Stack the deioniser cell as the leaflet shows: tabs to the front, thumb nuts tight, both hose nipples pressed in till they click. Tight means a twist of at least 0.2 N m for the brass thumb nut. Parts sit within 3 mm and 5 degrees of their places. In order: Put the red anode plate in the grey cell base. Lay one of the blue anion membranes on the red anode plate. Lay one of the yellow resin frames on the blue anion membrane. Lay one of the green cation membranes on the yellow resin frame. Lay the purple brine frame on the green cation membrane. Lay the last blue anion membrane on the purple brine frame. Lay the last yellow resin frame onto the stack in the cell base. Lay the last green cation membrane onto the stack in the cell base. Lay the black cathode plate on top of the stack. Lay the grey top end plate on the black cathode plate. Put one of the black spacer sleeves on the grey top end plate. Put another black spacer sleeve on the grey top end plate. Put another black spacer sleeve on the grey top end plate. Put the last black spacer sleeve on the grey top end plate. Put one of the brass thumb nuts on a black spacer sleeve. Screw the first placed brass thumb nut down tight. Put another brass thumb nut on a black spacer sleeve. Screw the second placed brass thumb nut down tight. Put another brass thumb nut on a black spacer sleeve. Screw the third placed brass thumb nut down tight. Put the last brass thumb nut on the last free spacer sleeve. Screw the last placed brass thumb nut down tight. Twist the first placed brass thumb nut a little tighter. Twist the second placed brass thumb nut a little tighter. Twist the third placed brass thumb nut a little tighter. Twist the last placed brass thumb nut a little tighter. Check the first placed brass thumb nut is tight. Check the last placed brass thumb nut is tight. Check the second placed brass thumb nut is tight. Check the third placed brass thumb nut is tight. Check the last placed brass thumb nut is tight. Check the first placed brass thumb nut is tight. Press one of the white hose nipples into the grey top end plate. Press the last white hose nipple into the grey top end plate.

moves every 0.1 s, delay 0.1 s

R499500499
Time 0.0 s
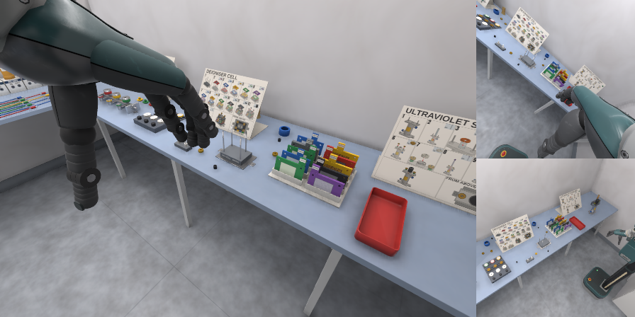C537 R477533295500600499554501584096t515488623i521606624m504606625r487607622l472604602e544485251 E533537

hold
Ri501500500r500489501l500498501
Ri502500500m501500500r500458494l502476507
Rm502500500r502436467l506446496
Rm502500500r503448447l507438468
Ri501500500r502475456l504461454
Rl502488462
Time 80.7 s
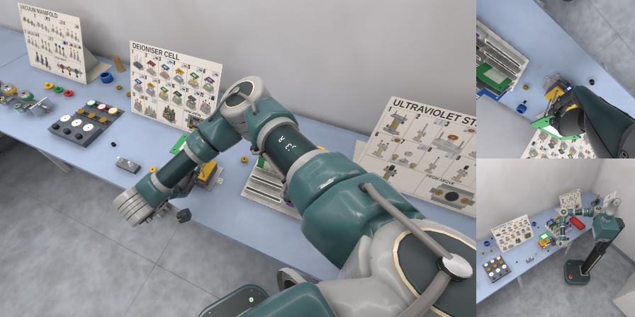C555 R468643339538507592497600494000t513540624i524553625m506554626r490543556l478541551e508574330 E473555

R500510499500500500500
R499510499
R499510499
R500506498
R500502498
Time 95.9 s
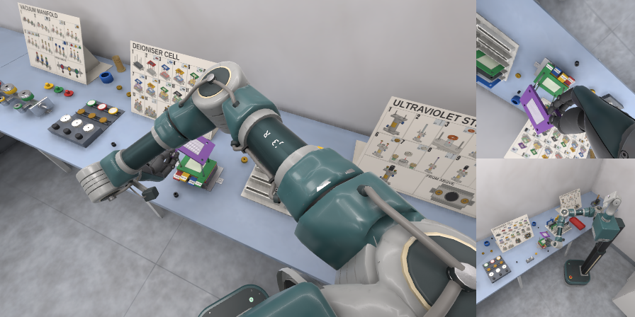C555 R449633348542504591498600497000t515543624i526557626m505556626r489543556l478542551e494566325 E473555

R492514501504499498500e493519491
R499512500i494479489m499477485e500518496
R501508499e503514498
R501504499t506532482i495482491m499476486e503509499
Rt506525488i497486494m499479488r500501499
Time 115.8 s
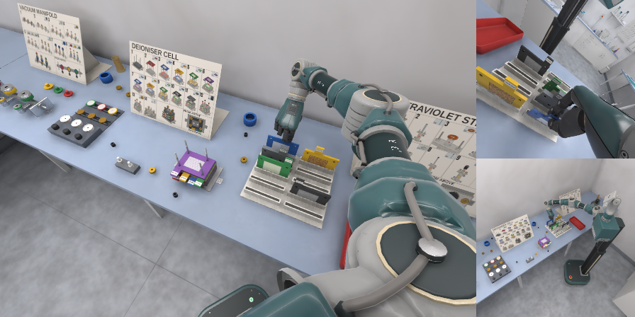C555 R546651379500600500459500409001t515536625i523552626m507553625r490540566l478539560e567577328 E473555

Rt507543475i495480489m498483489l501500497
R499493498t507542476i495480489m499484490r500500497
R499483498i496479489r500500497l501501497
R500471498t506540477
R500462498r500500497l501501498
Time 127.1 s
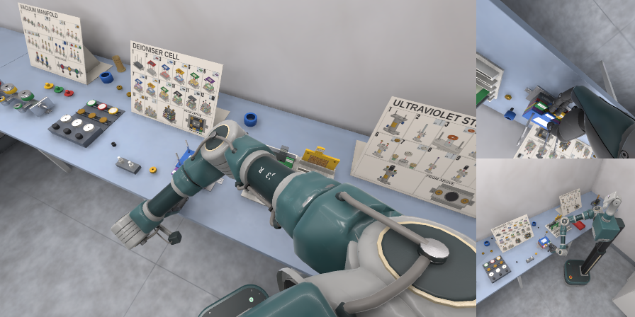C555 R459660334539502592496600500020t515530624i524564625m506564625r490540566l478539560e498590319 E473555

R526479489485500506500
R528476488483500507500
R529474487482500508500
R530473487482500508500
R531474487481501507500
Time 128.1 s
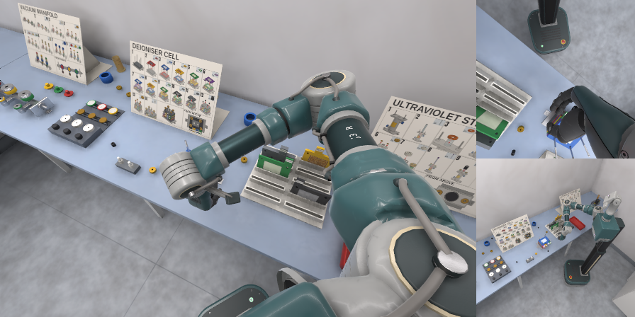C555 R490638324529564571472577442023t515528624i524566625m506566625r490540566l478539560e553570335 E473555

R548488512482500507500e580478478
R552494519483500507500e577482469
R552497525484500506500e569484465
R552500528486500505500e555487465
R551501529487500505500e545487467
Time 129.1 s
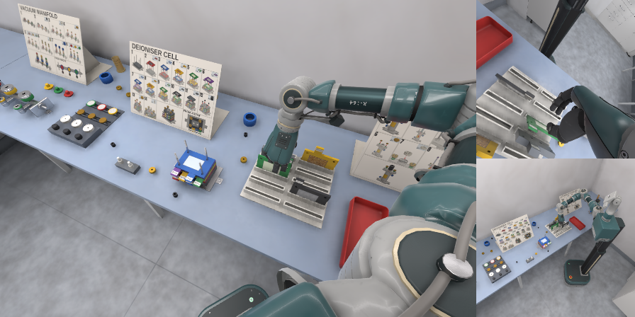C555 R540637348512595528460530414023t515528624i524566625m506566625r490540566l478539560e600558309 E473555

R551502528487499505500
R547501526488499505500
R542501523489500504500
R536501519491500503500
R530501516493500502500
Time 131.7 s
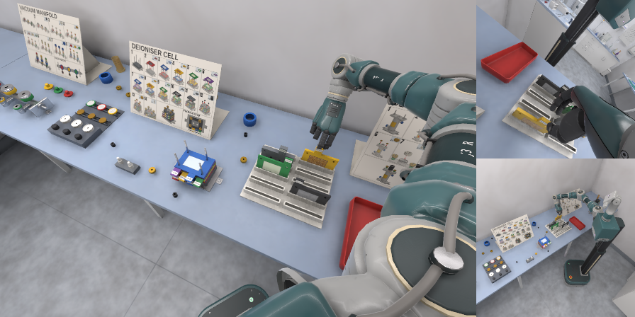C555 R571642364500600500458500409023t515528624i524566625m506566625r490540566l478539560e592563316 E473555

R500518498
R499516498
R499514498
R500509498
hold
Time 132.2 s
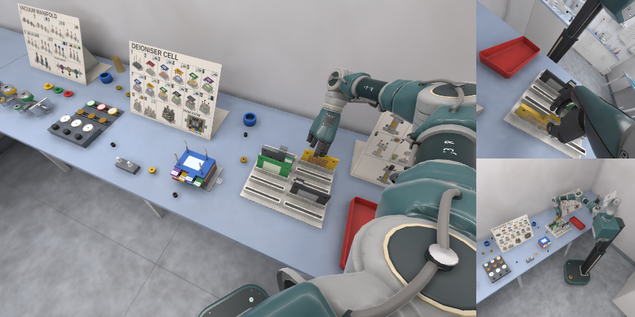C555 R571650364500600499458499409023t515528624i524566625m506566625r490540566l478539560e589566317 E473555

hold
hold
R499499499t500505500i500495500m500496500
hold
Ri500495500
Rt500504500i500495500m500496500
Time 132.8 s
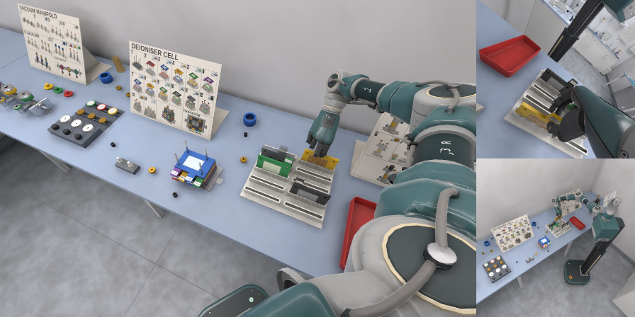C555 R571651364500600500458500409015t515532624i524562625m506563625r490540566l478539560e589566318 E473555

Rt500503500i500495500m500496500
Rt500503500i500495500
Rt500504500i500494500m500496500
Rt500504500i500494500m500496501
Rt500499500i500500499m500496500
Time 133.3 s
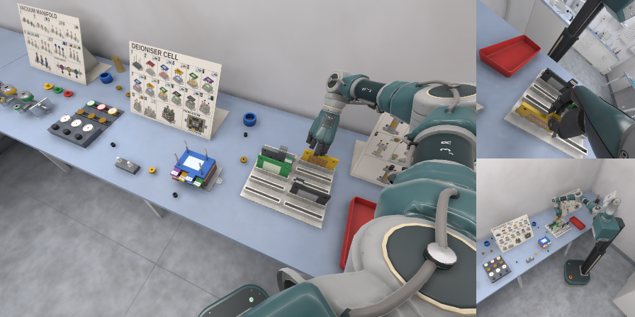C555 R571651364500600500458500409006t515536625i524556626m506557625r490540566l478539560e589566318 E473555

Rm500495500
Rt501509497i498494498m500497498
Rt503526490i497486496m499491495r500501498l501500498
Rt505539481i495479492m499485491r500500497
Rt506542477i494478489m499482489l501500497
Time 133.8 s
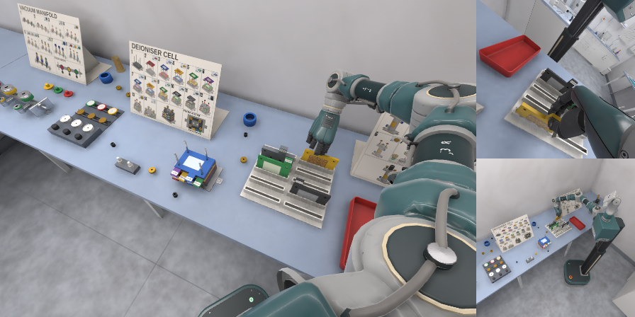C555 R571651364500600500458500409003t515536624i524554626m506554625r490540565l479539559e589566318 E473555

R499494498i494478489r500500497
R499484498r500500497l501500498
R500471498r500500497l500500498
R499460498i494478489m500483490r500500497l500500498
R499454498
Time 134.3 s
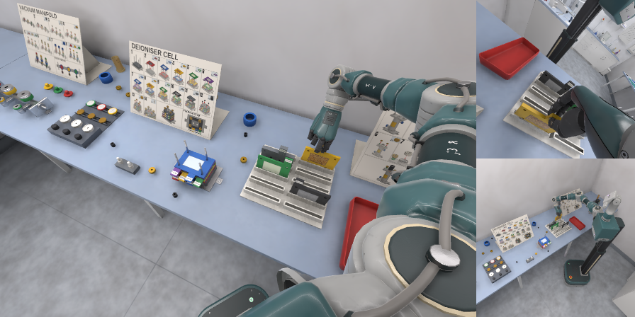C555 R571644364500600499458500409002t514537624i524553626m505554625r490540561l479539555e592562315 E473555

R499451498r500501497l500501498
R497451498501500500500
R492451497503499499500
R480462494507499497500t506540478r500501498l500501498
R463479491512500494500
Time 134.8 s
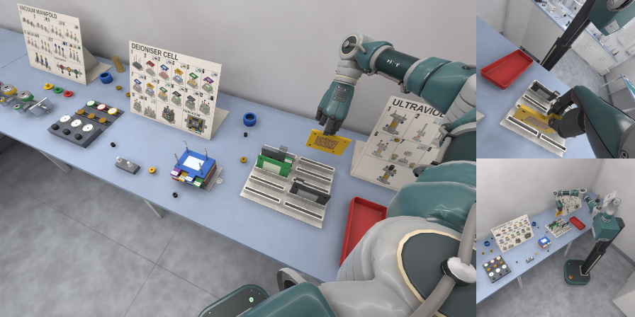C555 R569620364501600503459503409002t514537624i524553626m507554625r490541558l478540553e598556310 E473555

R451495489516500492500
R447503488517500492500r499502499l500501499
R447507489518500493500
R447508489518500493500e493498509
R446507488518500493500t507540478i494477488
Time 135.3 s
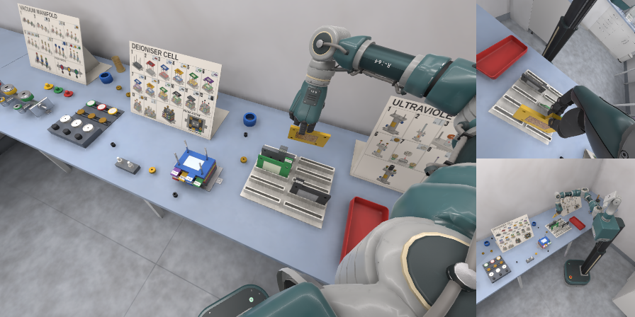C555 R546619360514594530461533414002t514537624i524553626m507554625r490543556l478542551e598555311 E473555

R446507488518500492500
R447508488518500492500
R447508488518500492500
R447508488518500493500
R447508488518500493500
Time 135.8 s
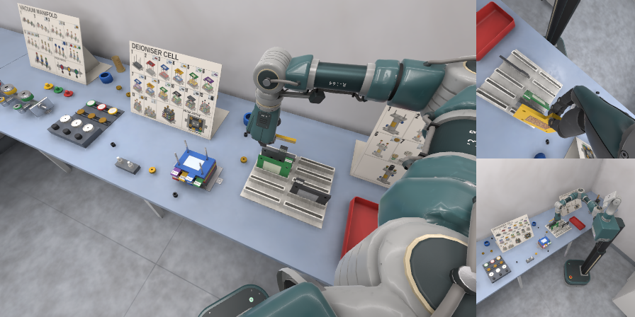C555 R520623356526578557468563429002t514537624i524553626m507554625r490543556l478542551e584556323 E473555

R447508489518500492500e446506530
R447508489518500492500
R447508489519500492500
R448509488518500492500
R448509489518500492500
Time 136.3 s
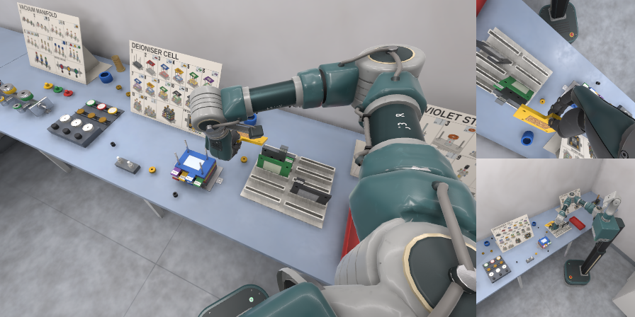C555 R494626352535552578478585452002t514537624i524553626m507554625r490543556l478542551e554561336 E473555

R448509490518500492500
R448510489518500492500e424513498
R448509489518500492500
R450508490518500492500
R455509490516499493500
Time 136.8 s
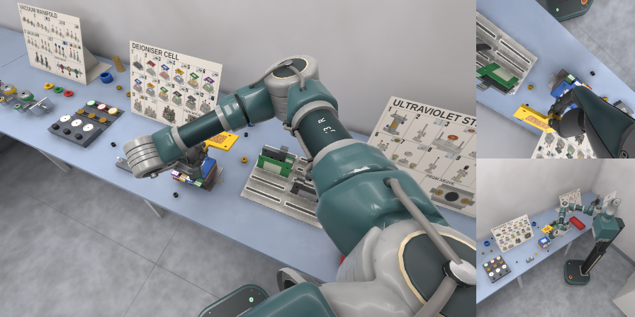C555 R472630348541525588490597478002t514537624i524553626m507554625r490543556l478542551e524567335 E473555

R462509492514499494500
R470511494511499495500
R479512496508500497500
R490513497
R497511498i494476487m498484491
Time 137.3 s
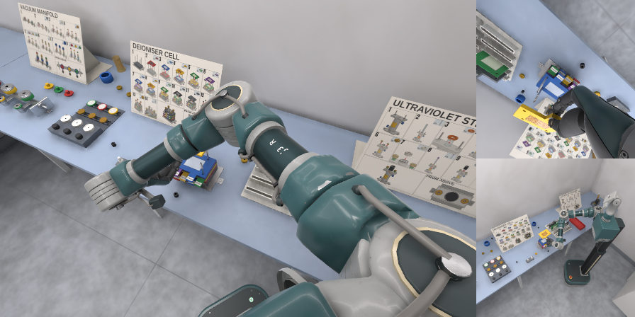C555 R454635345542500591500600500002t514537624i524553626m507554625r490543556l478542551e499575325 E473555

R501508499
R500505499
hold
hold
R500499499
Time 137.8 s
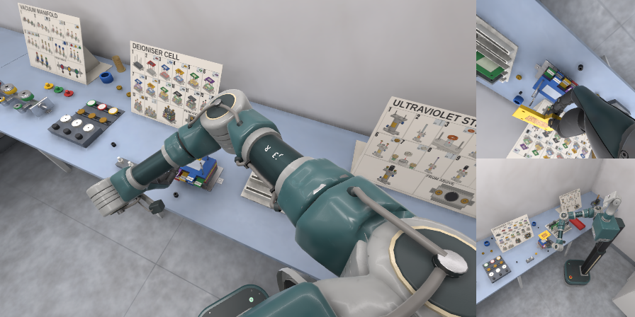C555 R454638345542500591499600500002t515537624i524552626m509554625r490543556l478542551e499577325 E473555

hold
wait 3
R500504498503499503500
R500510497505499505500
R501513497505499506500
R500512497503499504500
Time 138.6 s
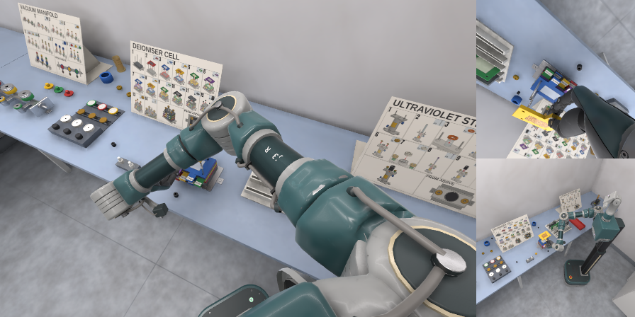C555 R454641345541498591494600505002t515537624i524552626m509554625r490543556l478542551e499579324 E473555

R500511498
R500511498501500501500
R500511499t508540478m496483490
R500510499
R500506499
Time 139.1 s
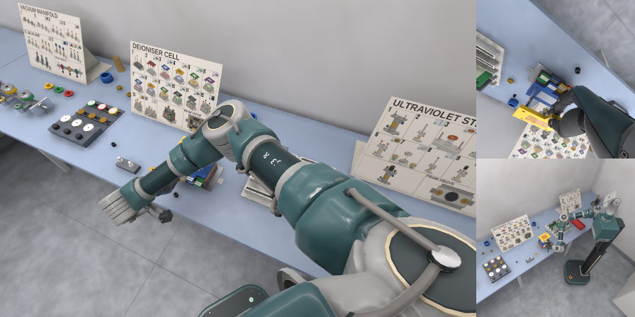C555 R454647345541498591491599506002t515537624i524552626m508554625r490543556l478542551e499581323 E473555

hold
hold
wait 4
R500502499500500499500
R500504499499500499500
R500505498499500498500
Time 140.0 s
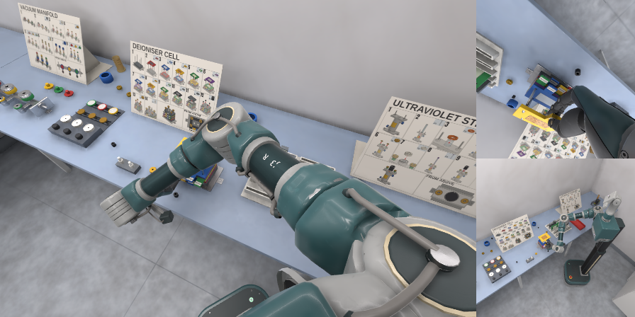C555 R454649345540498591492600506002t515537624i524552626m507554625r490543556l478542551e499583323 E473555

R500505498
R500505498
R500505499
R500505499500500500500m498484491
R500505499
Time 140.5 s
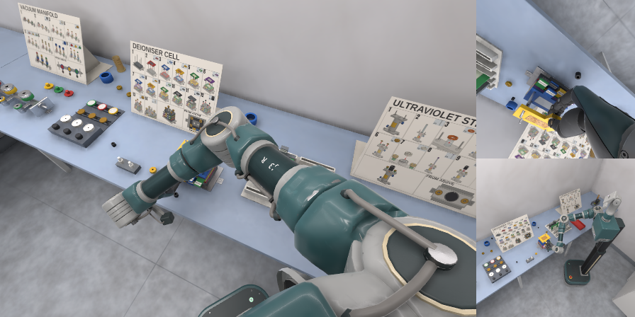C555 R454652345541498591493600505002t515537624i524552626m507554625r490543556l478542551e498584322 E473555

R500505499
R500505499
R500505499
R500505498
R500505498
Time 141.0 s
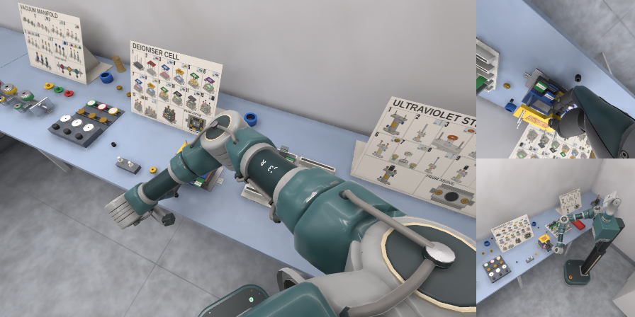C555 R454654345541498591493600505002t514537624i524553626m505554625r490543556l478542551e498586321 E473555

R499505498
R499505499
R500505499
R500505499
R500504499i493475487m500485492
